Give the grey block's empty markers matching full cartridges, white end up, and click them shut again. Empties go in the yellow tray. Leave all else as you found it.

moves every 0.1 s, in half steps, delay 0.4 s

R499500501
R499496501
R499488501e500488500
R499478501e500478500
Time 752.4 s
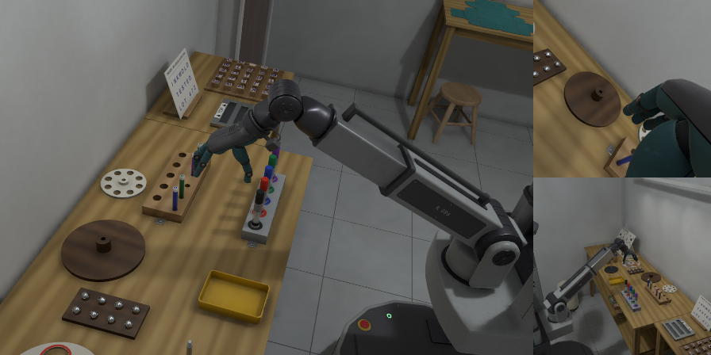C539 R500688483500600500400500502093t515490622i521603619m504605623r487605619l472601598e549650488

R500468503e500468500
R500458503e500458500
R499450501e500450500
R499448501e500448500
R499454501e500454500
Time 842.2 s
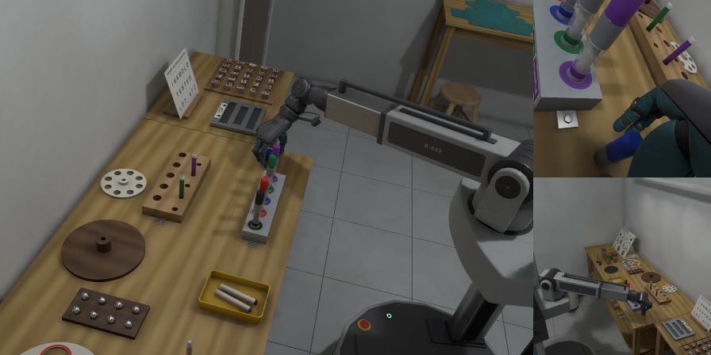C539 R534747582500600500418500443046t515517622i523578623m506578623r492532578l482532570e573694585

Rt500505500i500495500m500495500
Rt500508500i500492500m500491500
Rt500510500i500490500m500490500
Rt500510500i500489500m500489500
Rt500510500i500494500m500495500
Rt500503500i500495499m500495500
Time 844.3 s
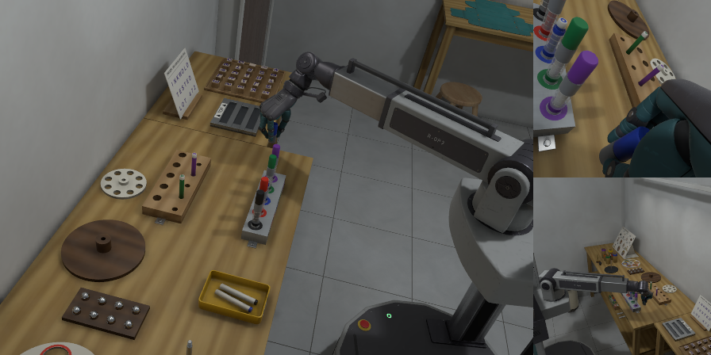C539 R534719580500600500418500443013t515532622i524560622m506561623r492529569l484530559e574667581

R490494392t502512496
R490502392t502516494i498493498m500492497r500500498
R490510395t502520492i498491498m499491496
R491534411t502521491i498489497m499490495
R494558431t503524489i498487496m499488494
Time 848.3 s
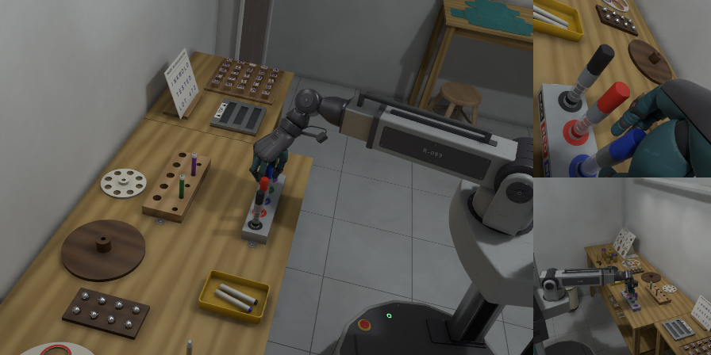C539 R531723532499600498418498443033t515523621i524571623m506572623r491531577l482532569e574671542

R480514488
R494522497
R499522501
R500520503t499500501
R497526503
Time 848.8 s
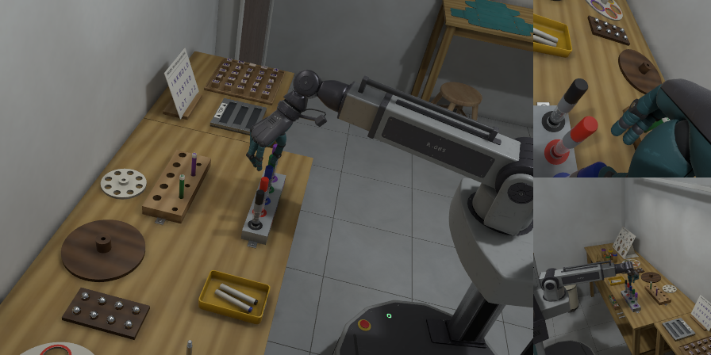C539 R526712529500600500418500443033t516523621i524571623m506572623r491531579l482532570e570664538

R496528501t498497502
Rt498494503
R497514503t497491504
R497496503t496489505
R504476513t496489505
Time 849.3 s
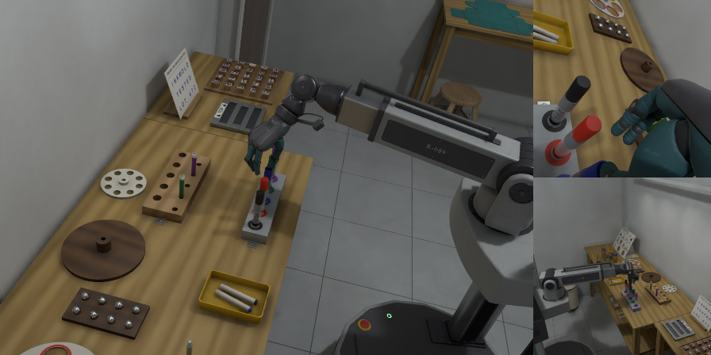C539 R526714529501600500418500443028t517529619i524571623m506572623r491531579l482532570e569666538

R515458530t497492503
R526462547t501497499i500504500m500504500
R532490561t502500498
R527510560t502501498i500504500
R521512547
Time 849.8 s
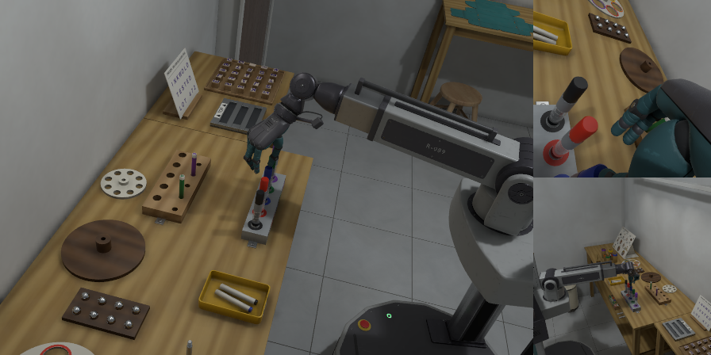C539 R527711530501600500418500443037t513519624i524571623m506572623r491531579l482532570e571661541

R512508527
R506504511
hold
R497500500
hold
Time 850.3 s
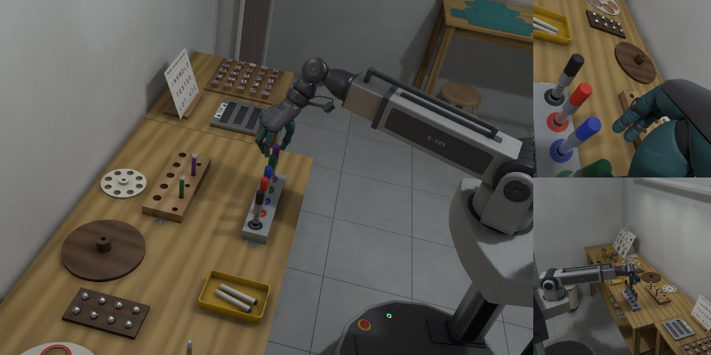C539 R534709544500600499418499443042t515519622i524576623m506576623r491531579l482532570e576661551

hold
R497524500
R497550500
R497566500
R497570500
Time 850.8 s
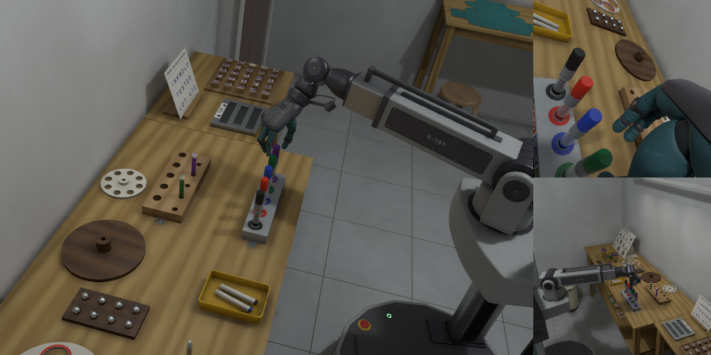C539 R534709545500600500418500443042t515519622i524576623m506576623r491531579l482532570e576661552

R497558500
R499540501
R499520501
hold
hold
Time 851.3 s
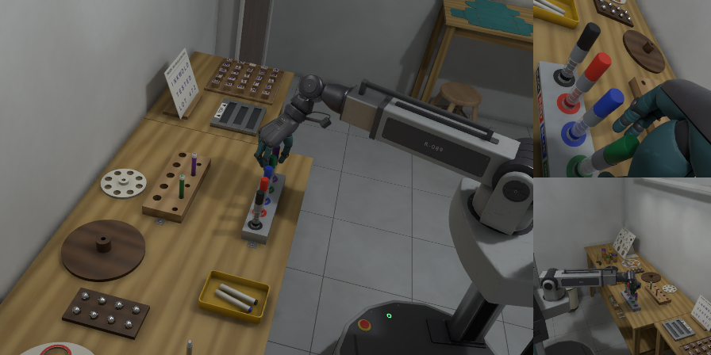C539 R534725545500600499418500443042t515519622i524576623m506576623r491531579l482532570e576674552

Rt500502500i500499500m500498500
Rt500506500i500496500m500495500
Rt500509500i500492500m500492500
Rt500511500i500490500m500490500
Rt500511500i500489500m500489500
Rt500503500i500495500m500495500
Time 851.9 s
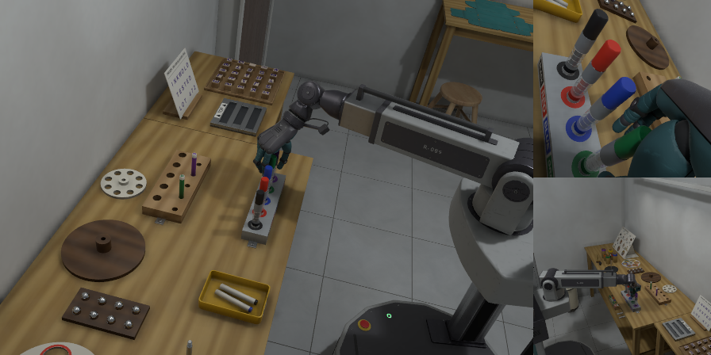C539 R534727545500600500418500443038t515521622i524575623m506574623r491531579l482532570e576676552

Rt500503500i500495500m500499500
Rt500505498i499498499m500496498r500500499
Rt502515494i499493498m500491496r500499496l501499497
Rt503522490i498489497m499487494l501499496
Rt502517493i499491498m499490496r500499496l502499496
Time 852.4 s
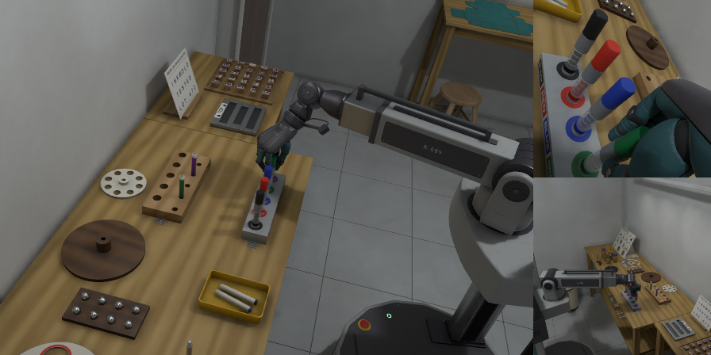C539 R534727545500600500418500443016t515532622i524563623m506563623r491531578l482532570e576676552

R500494500m500489496r500499496l502499496
R499488499r500499496l501499496
R499484499t502518493i498491498r500499496l501499496
R500484500t502517493i498492498m499490496r500499496l501499496
Rr500499496
Rr500499496l500500498
R497500500r500499496
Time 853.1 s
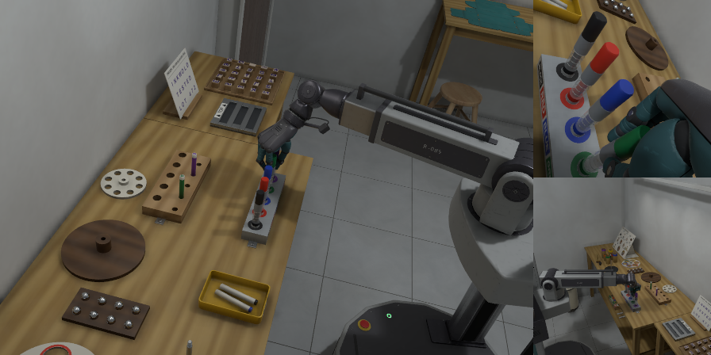C539 R534725545500600500418500443014t515533621i524561623m507562623r492529572l484530562e576675552

hold
Rr500500496l500501499
hold
R499488501
R499468501
R499452504
R500444511
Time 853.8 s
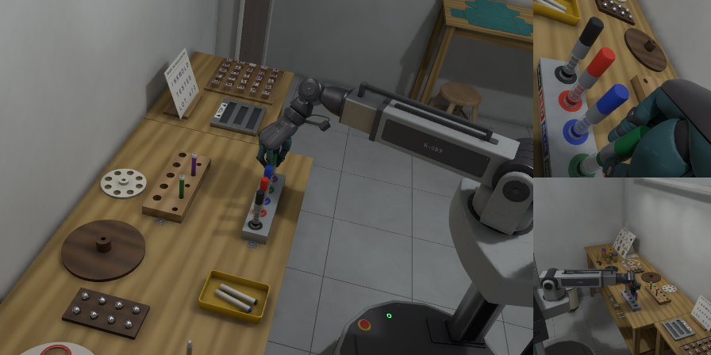C539 R534724545500600500418500443014t515533621i523562623m506562623r492528566l483530558e576674552

R500446531
R499456554t501519493r500501498l501500500
R500472578t502521491i499490497m500489495
R500488595t501517493i499492498m500490496r500501498
R500506600
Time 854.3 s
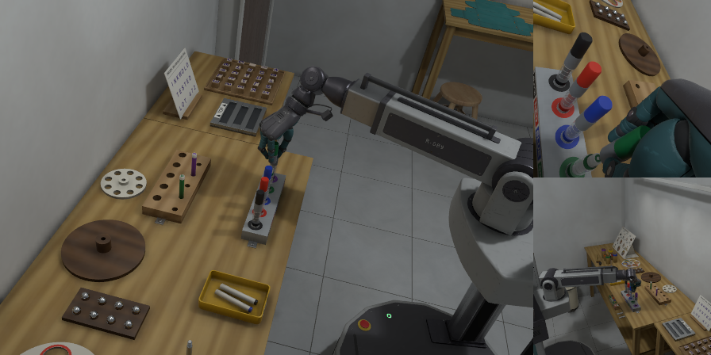C539 R534715546500600500418500443014t515533621i523562623m506562623r492528565l483531557e576666553

R500526598
R502548582t502519492i498491497m499489495
R501574561t502522491i498489497m499487494
R498592535t503524490i498488497m499486494
R498600516
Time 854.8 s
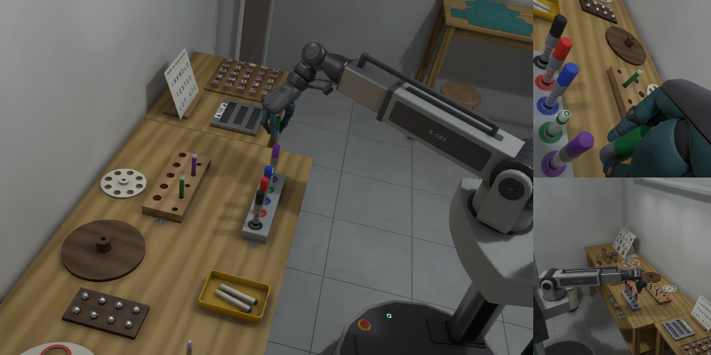C539 R534709569500600499418499443014t515533621i524562623m507562623r492529564l483531556e574662576

R500598503
R500594500t503524489
R499578499t503523490i498490497m500488494
R499556499t502521491i498491497m500488495
R499536499m500489495
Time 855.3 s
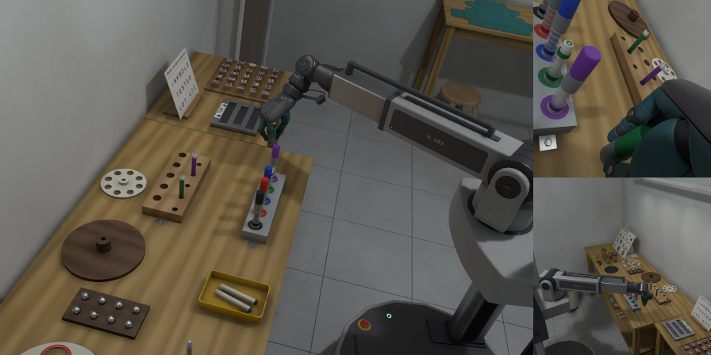C539 R534732581500600499418499443013t515533621i524561623m506562623r492529564l483531556e574682584

R499524499t502519492
R499516499t501510497i499495499m499494498
Rt500501500i500500501m499500500r500500501
Rt500499500m500501500r500500501
Ri500501500r500500499
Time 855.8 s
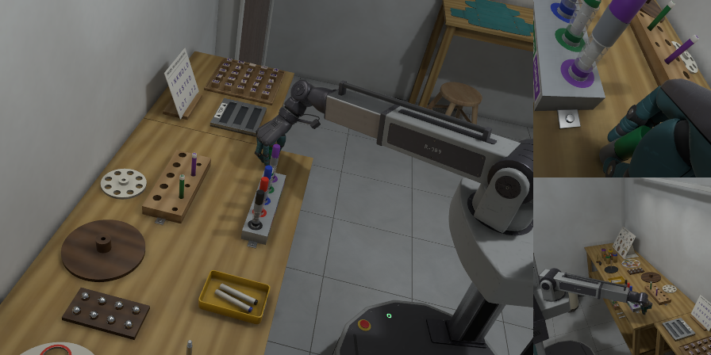C539 R534748581500600500418500443013t515533621i524562622m507562623r492529564l483531556e573695584

Rm501501500r500500499
R499500501t500499500i500501500m500501500
Rt500495500i500505500m500505500r499500500l500500501
Rt500491500i500510499m500509499r499500504l499500506
Rt500493500i500508500m500507500r500499506l500499507
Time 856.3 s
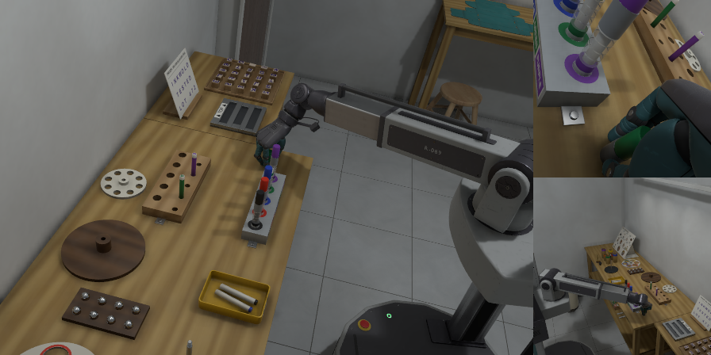C539 R534750581500600500418500443017t515531622i524563623m506564623r493529565l484531557e573695584

Rt500497500i500504499m500503500r499502508l500501509
Ri499500500l500501505
Rr499502505l500501503
R499490499t500497500i500503500m500503500l500501502
R499470499t500496500i500504500m500504500r500501503l500501502
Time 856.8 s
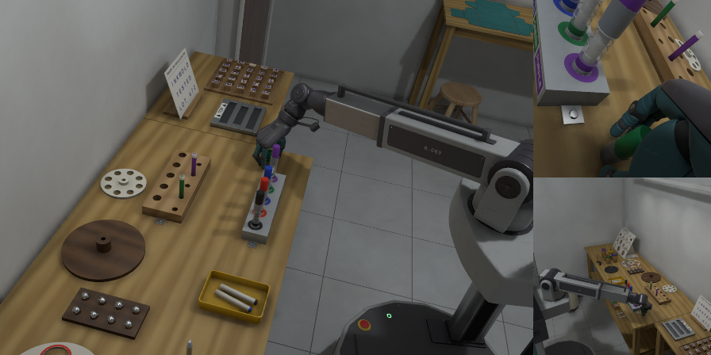C539 R534750581500600500418500443034t515523622i524572623m507572623r492528571l483530562e573695584

R500448500l500501502
R500434500l500501504
R499434501
R497448500
R497470500
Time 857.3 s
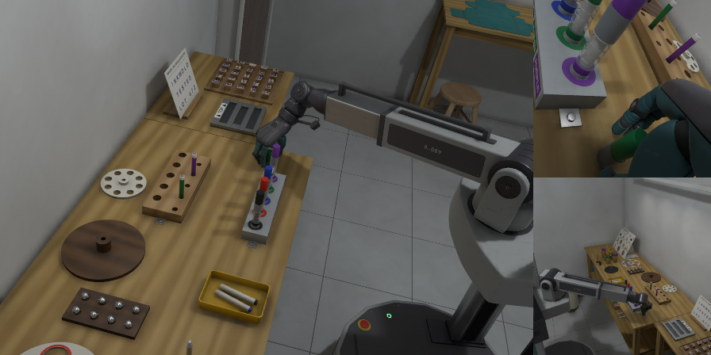C539 R534745581500600500418500443039t515521622i524575623m507575623r491531578l482532567e574690584

R499488499
hold
hold
hold
Rt500498500i500502500
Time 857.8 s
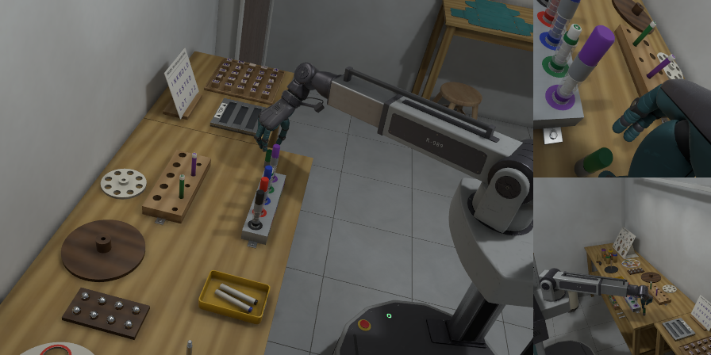C539 R534732581500600500418500443041t515520622i523576623m507576623r491532579l482532570e574680584

Rt500492501i498509500m499492497
Rt500483502i496518499m498478489
Rt500476501i494523497m499466473
Rt500479499i494518496m501474472
Rt501487498m501485481
Rm501494492
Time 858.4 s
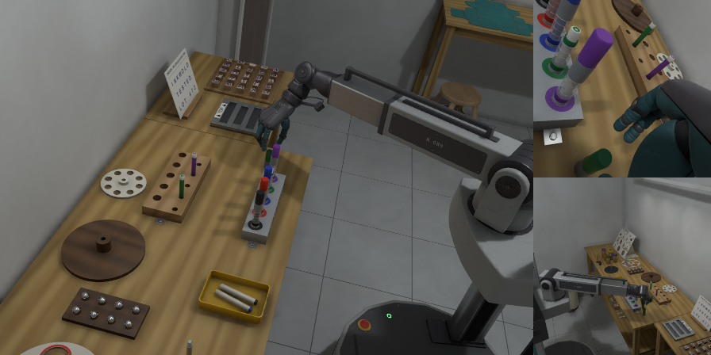C539 R534732581500600500418500443049t514512623i521585623m505566619r491532579l482532570e574680584

Rm500496493
Rt500499500m500498495
R499486499
R499464499
R499442490
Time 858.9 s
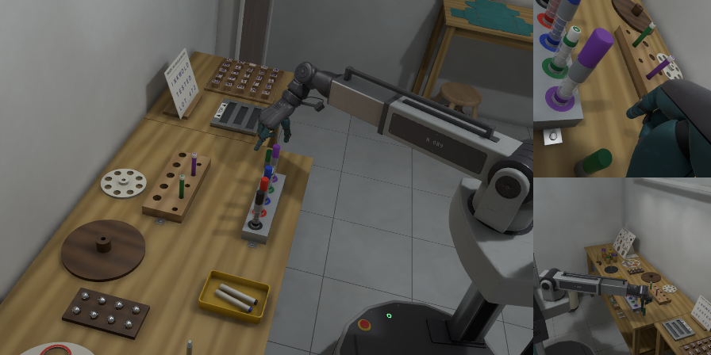C539 R534732581500600500418500443064t515491622i516603619m506537590r491532579l482532570e574680584

R498424475
R498426449t500504500i500497501
R495442424t500507500i500494502
R496466407t500510500i500491502
R496486401t500511500i500490502
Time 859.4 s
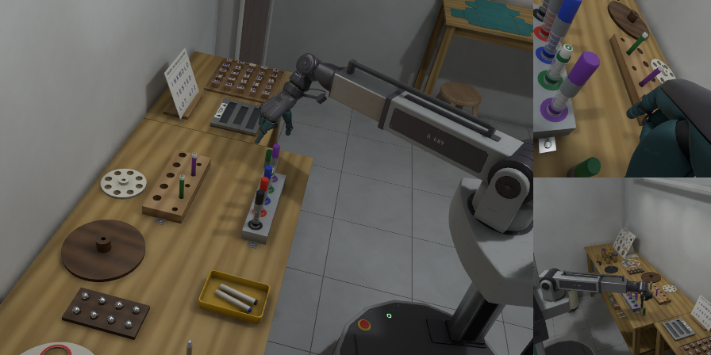C539 R534720579500600500418500443065t515490622i516603619m506536587r491532579l482532570e574670582

R497504402t500511500i500491502
R496518409t500511500i500495501
R497530431t500510500i500495501
R498538463t500507500i499493501
R497532489t500506500i499491501
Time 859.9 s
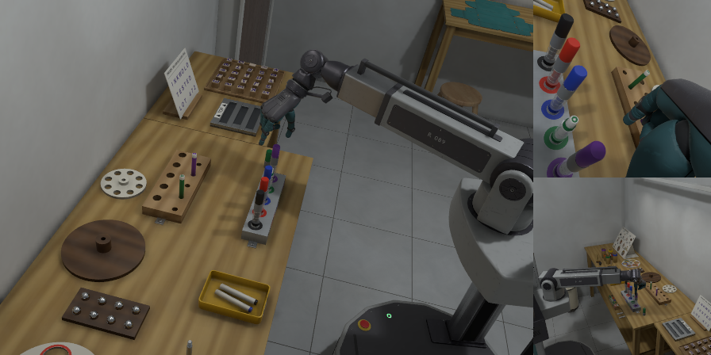C539 R534712557500600500418500443047t515502622i516592621m506536587r491532579l482532570e575663565

R499516499t500504500i500490500
Rt500504500i500490500
Rt500505500i500494500
Rt500505500i500499500
Rt500497500i500497500
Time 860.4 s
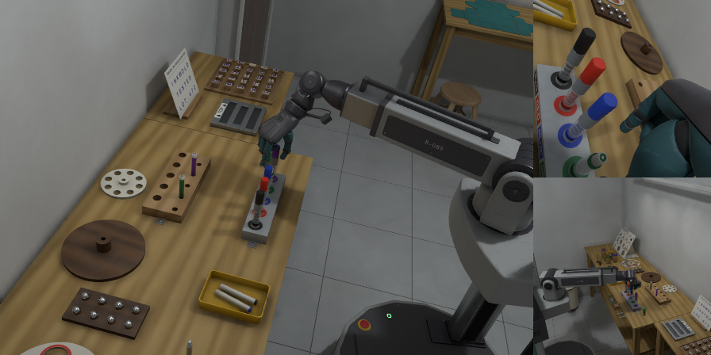C539 R534720545500600500418500443027t515516622i515579623m506536587r491532579l482532570e576670552

Rt501506498i501488498m500499497r500499497l500500499
R497508500t500499500i500499500m501500500r500500499l500500501
R497524500t500502500m500500501l500500501
R499534501
R501536501
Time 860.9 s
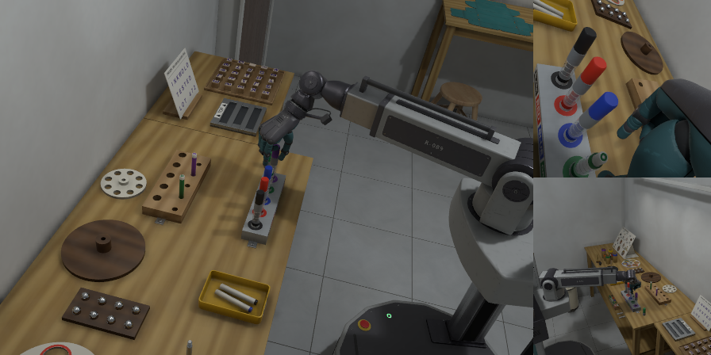C539 R534719545500600500418500443018t515520622i516569623m506536586r491532579l482532570e576670552

R500528500
R499514501
R499504501
hold
Rt500503500i500495500
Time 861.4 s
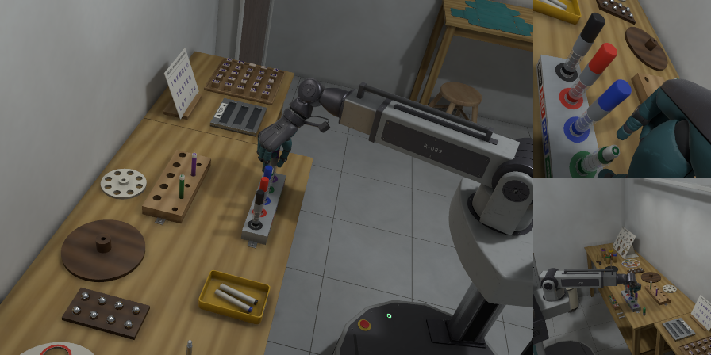C539 R534727545500600500418500443018t515521622i515572623m506536587r491532578l482532570e576676552

Rt500505500i500494500
Ri500494499
Rt499504500i500494499
Rt499504500i500497500
Rt500504500i500501500
Rt500504500i500501500
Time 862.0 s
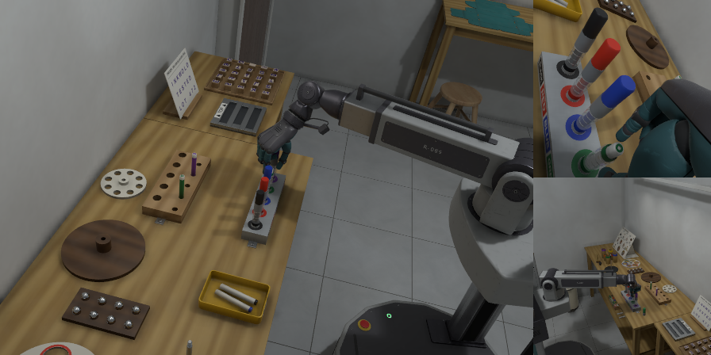C539 R534727545500600500418500443012t515525622i516567623m506536587r491532578l482532570e576676552

Rt500505500i500497500
Rt500505500i500498500
Rt500505500
Rt500504500i499504500
Rt500504500
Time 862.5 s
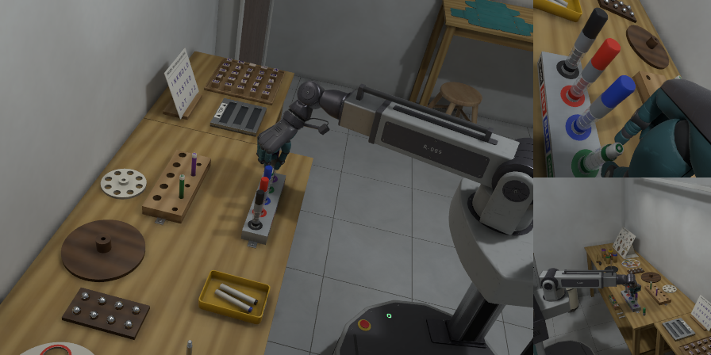C539 R534727545500600500418500443005t515530622i516564622m506536587r491532578l482532570e576676552

Rt500504500
Rt500504500i500501500
Rt501507497i501491498m500500499r500499499l501500500
Rt502518492i503479495m500499496r500499496l501500497
Rt504528484i506469489m500498496l501499496
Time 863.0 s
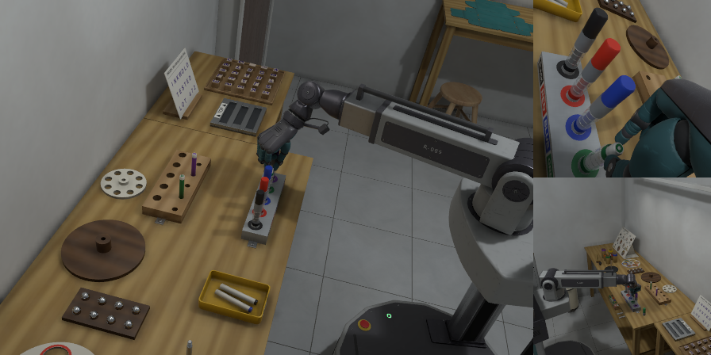C539 R534727545500600500418500443000t515537622i515567623m506536587r491532578l482532570e576676552

Rt504531481i506467486m500498496r500499496l502499496
R499500499t505532481i507466485m501498496r500499496l502500496
Rm501498496r500499496l502500496
R499492499m500498496r500499496l501499496
R500478500m500498496r500499496l500499496
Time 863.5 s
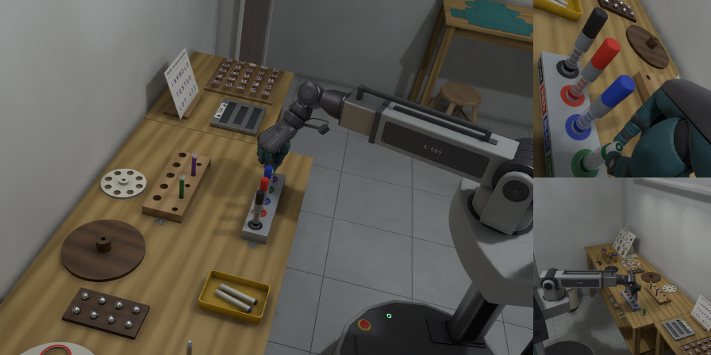C539 R534727545500600500418500443000t515540621i516562622m506535584r491531575l483531566e576676552

R500460500
R500446500m500499496r500499496l500500498
R499440501
R499430501m500499496r500500496l500501498
R499428499m501499496r500500496
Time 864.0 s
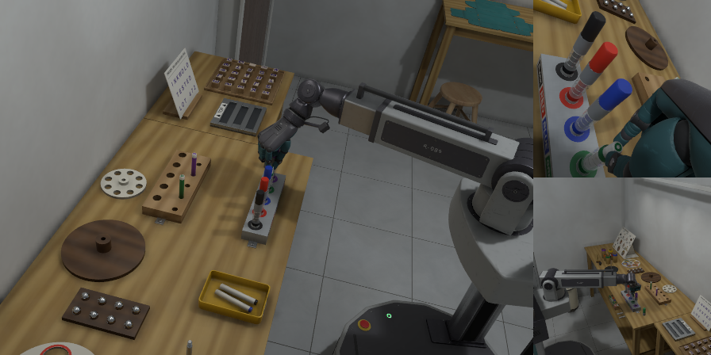C539 R534724545500600500418500443000t516540621i516561622m506534581r492529570l483530560e576673552

R499430499m501499496r500500496
R499424499m500499496r500500496
R499408499m500499496
R495416483497498497500
R487432452494492491500m500500497
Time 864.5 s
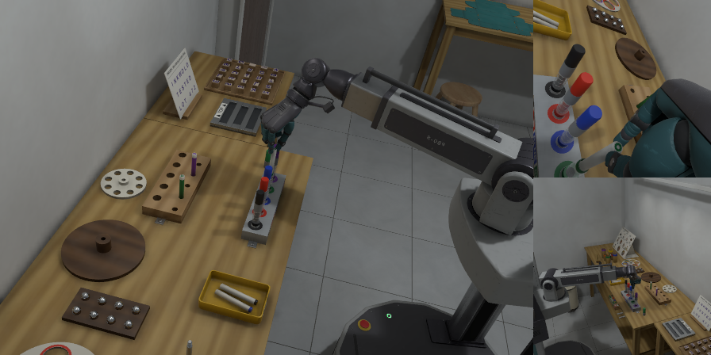C539 R533707545500600500418500443000t516540621i516561622m507533576r492529565l483531557e576660552

R480454422490488487500
R474478402487486487500
R473496395486484486500
R473502392486484486500
R473502392486484486500
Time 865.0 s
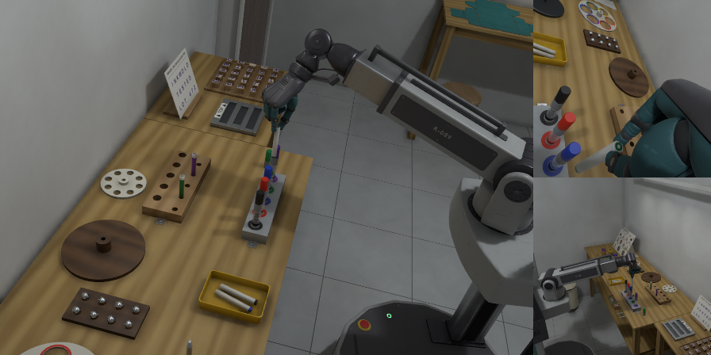C539 R532687535505600496421502439000t516540621i516561622m507532571r492529564l483531557e570643547

R473502392486484486500
R470502392486484486500
R472502394485486484500
R473504392485486484500
R473504392485484487500
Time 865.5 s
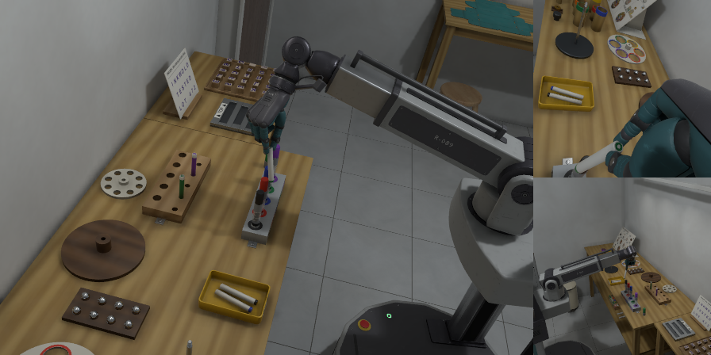C539 R526686506519597487431504427000t516540621i516561622m507532571r492529564l483531557e556643529

R473504392485484487500
R473506392486486486500
R473520395486486486500
R474540402487486487500
R478562418489488489500
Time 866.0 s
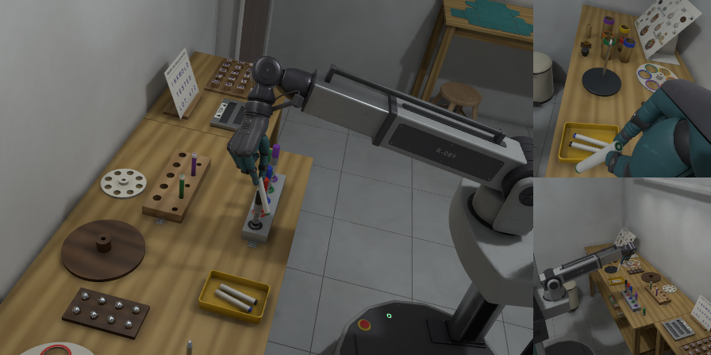C539 R520686476535591480443503418000t516540621i516561622m507532571r492529564l483531557e539646509

R484586440490492493500
R491602465493496496500
R495608486
R497598497
R499574501
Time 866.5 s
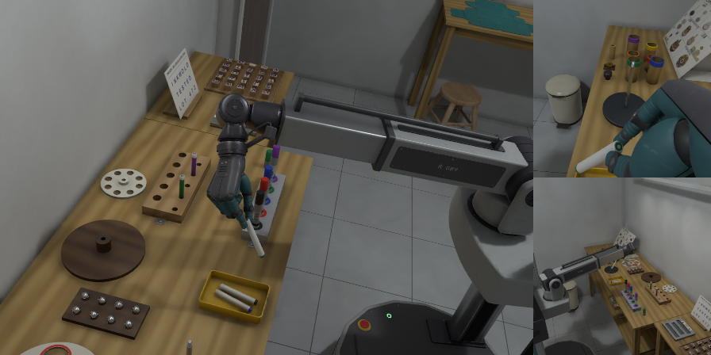C539 R515699452548585476454501411000t516540621i516561622m507532571r492529564l483531557e525660492

R500546503
R500520503
hold
hold
hold
